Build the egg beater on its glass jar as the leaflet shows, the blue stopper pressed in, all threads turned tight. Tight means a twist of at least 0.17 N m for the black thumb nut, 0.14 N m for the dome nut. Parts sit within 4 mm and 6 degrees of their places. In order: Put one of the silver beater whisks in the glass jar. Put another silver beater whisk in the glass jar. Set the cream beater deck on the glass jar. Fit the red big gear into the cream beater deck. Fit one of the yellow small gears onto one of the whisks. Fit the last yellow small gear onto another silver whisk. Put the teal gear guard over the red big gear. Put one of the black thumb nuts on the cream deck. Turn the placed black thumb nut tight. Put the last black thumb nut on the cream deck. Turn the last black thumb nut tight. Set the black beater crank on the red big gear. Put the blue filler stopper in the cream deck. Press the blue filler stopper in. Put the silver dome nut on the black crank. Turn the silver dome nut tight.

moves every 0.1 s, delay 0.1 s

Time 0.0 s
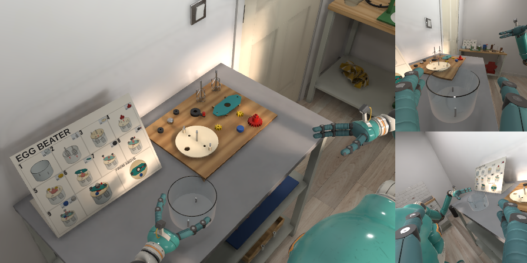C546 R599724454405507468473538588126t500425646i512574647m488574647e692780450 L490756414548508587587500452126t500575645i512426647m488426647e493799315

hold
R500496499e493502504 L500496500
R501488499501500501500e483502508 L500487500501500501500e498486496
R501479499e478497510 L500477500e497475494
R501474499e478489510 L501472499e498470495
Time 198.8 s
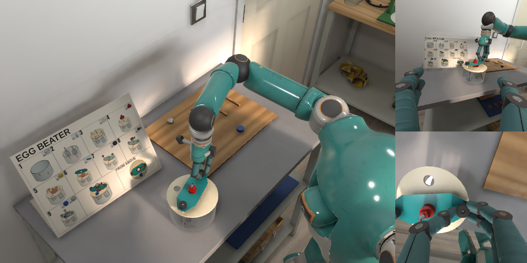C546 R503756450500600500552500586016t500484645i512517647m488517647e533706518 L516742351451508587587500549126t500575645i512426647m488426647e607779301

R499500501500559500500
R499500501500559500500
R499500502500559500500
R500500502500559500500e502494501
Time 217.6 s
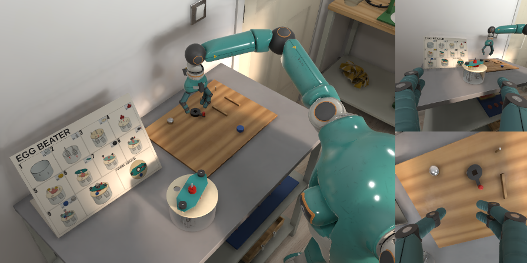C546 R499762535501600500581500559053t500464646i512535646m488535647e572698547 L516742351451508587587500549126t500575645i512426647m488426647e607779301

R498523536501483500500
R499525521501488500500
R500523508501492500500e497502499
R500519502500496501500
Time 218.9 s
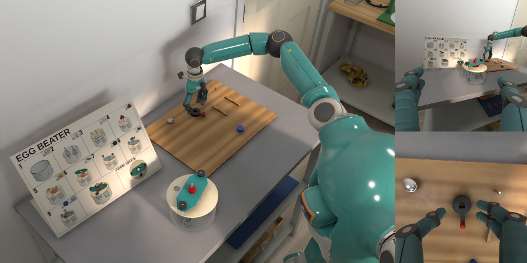C546 R498778551501600500560500580054t500464646i512535646m488535647e570702547 L516742351451508587587500549126t500575645i512426647m488426647e607779301

R500512500
R501507500
R500504500
R500503500
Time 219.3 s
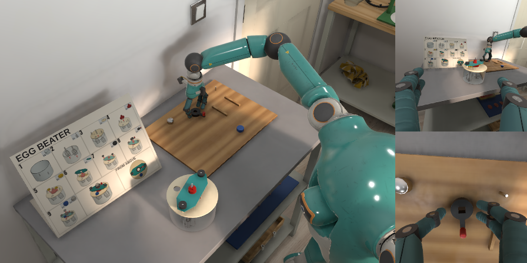C546 R499784551502600501559498581054t500464646i512535646m488535647e569703547 L516742351451508587587500549126t500575645i512426647m488426647e607779301

R500502500
hold
hold
Rt500504500i500496500m500496500
Rt500512500i500488500m500488500
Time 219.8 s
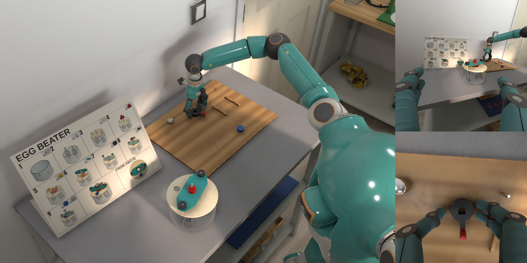C546 R499785551501600501559498581053t500464646i512535646m488535647e569704547 L516742351451508587587500549126t500575645i512426647m488426647e607779301

Rt500512500m500488500
Rt500511500i500488500m500489500
Rt500507498i500495499m500495499
Rt500519493i500487496m500487496
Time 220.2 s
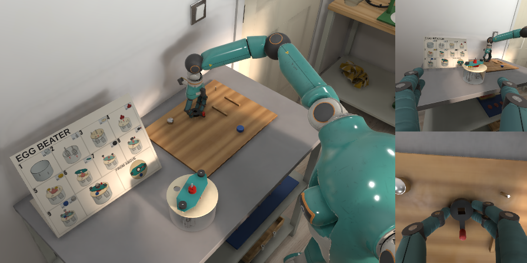C546 R499784551501600501559498581035t500473646i512526647m488525647e569704547 L516742351451508587587500549126t500575645i512426647m488426647e607779301

Rt500530486i500479492m500479492
Rt500531485i500476491m500477491
R500499500t500532485i500474490m500474490
R500495500t500531486
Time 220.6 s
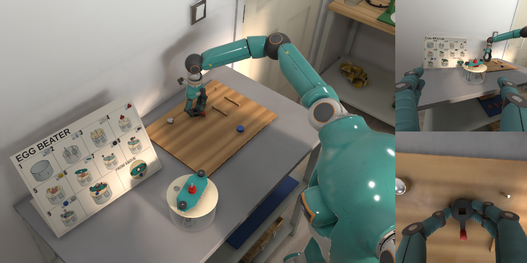C546 R499784551501600501559498581032t500476645i512526647m488525647e569704547 L516742351451508587587500549126t500575645i512426647m488426647e607779301

R499491500499500501500
R499489500
R500489501
hold
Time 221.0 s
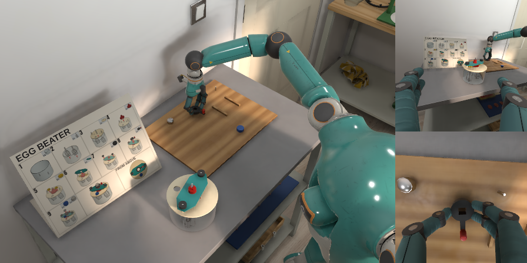C546 R498781551501600500559500581032t500476645i512526647m488525647e570702547 L516742351451508587587500549126t500575645i512426647m488426647e607779301

R500498500
hold
hold
R500490493
R500478485500501500500
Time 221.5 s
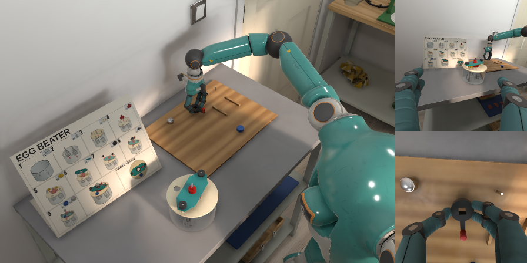C546 R498779551501600500559500581032t500476645i512526647m488525647e570702547 L516742351451508587587500549126t500575645i512426647m488426647e607779301

R499467476500504500500
R499464467500506500500
R499468459500508500500
R499474454500511499500
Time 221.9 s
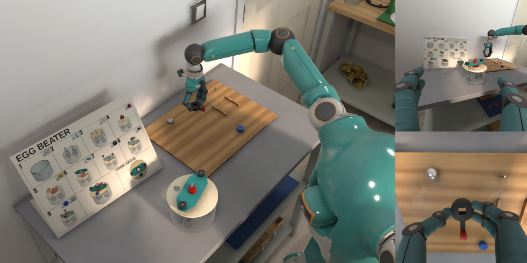C546 R498766539500600500564500577032t500476645i512526647m488525647e572699547 L516742351451508587587500549126t500575645i512426647m488426647e607779301

R499482450500515499500
R499486448500518499500
R498488448500520499500
R498488448500521499500
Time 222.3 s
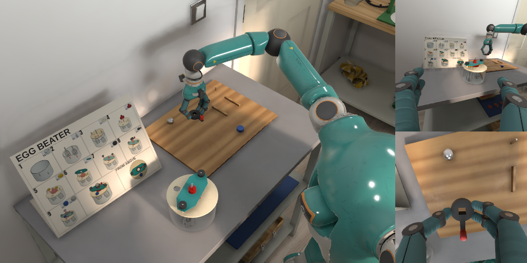C546 R498758518501600501580499560032t500476645i512526647m488525647e568699545 L516742351451508587587500549126t500575645i512426647m488426647e607779301

R499489447499521499500e476501488
R499489447499520499500
R499488448500520499500
R499490448500521499500
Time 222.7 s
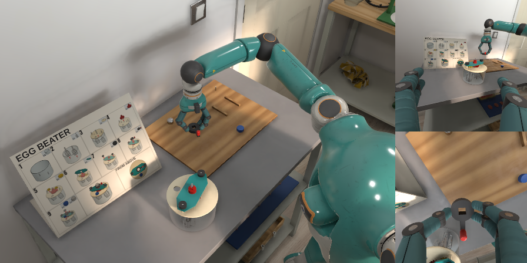C546 R497753495502600501594498534032t500476645i512526647m488525647e558700540 L516742351451508587587500549126t500575645i512426647m488426647e607778301

R498488447500521499500
R498488447500521499500
R499488447500521499500
R499488448500520499500e473496470
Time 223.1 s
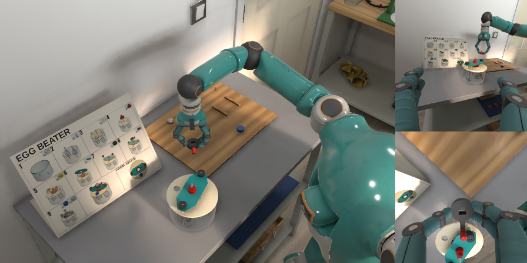C546 R496748472503600501600497503032t500476645i512526647m488525647e544701530 L516742351451508587587500549126t500575645i512426647m488426647e607778301

R499489448500519499500e474493466
R498491448500517500500
R499495453499513500500
R499503460499509500500t500530487i500473490
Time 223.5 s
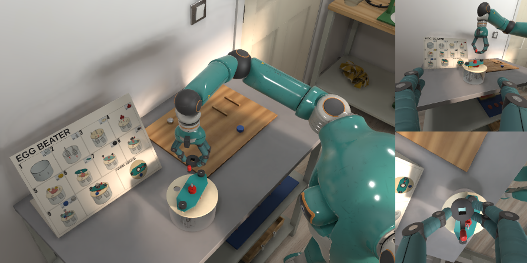C546 R496743450504600500597496478032t500476645i512526647m488525647e533699515 L516742351451508587587500549126t500575645i512426647m488426647e607779301

R499505469500506500500
R499506477500504500500
R500505484
R500504489
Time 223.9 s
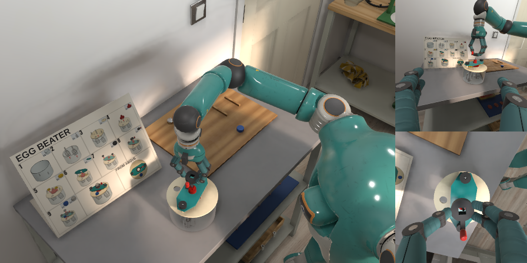C546 R496746437504600500595496469032t500476645i512526647m488525647e527700504 L516742351451508587587500549126t500575645i512426647m488426647e607779301

hold
hold
R500500500
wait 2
R500501500
R500502500
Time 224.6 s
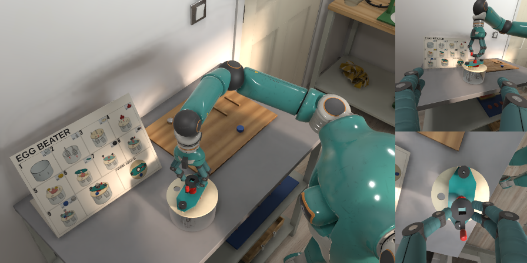C546 R496746435504600499595496470032t500476645i512526647m488525647e526700502 L516742351451508587587500549126t500575645i512426647m488426647e607779301

R500504500
R500505500500500499500
R500505500
R500505500
